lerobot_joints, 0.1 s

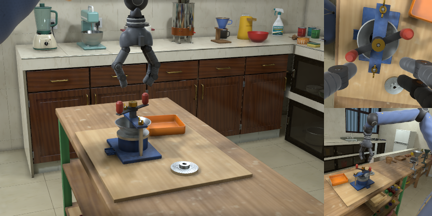R joints 142 21 -124 103 -68 43 165, 717 -72 277, 0 0 -100, 100 3 0, 65, tips 0 -45 177, 15 43 178, -15 43 178. Torso joints 549. Base. Camera 207 -1338 616, 41 86 -30, 90 -43 2
{"j1.pos": 141.7, "j2.pos": 20.6, "j3.pos": -123.8, "j4.pos": 102.7, "j5.pos": -67.7, "j6.pos": 43.3, "j7.pos": 164.7, "grip.pos": 43, "thumb_x.pos": 0.0, "thumb_y.pos": -44.6, "thumb_z.pos": 176.6, "index_x.pos": 15.2, "index_y.pos": 42.6, "index_z.pos": 178.0, "middle_x.pos": -15.2, "middle_y.pos": 42.6, "middle_z.pos": 178.0, "t1.pos": 548.8, "forward.pos": 0.0, "left.pos": 0.0, "turn_left.pos": 0.0}

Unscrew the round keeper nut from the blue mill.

{"j1.pos": 139.7, "j2.pos": 19.4, "j3.pos": -122.0, "j4.pos": 102.5, "j5.pos": -66.9, "j6.pos": 42.0, "j7.pos": 168.3, "grip.pos": 43, "thumb_x.pos": 0.0, "thumb_y.pos": -44.4, "thumb_z.pos": 176.6, "index_x.pos": 15.2, "index_y.pos": 43.0, "index_z.pos": 178.1, "middle_x.pos": -15.2, "middle_y.pos": 43.0, "middle_z.pos": 178.1, "t1.pos": 549.2, "forward.pos": 0.0, "left.pos": 0.0, "turn_left.pos": 0.0}
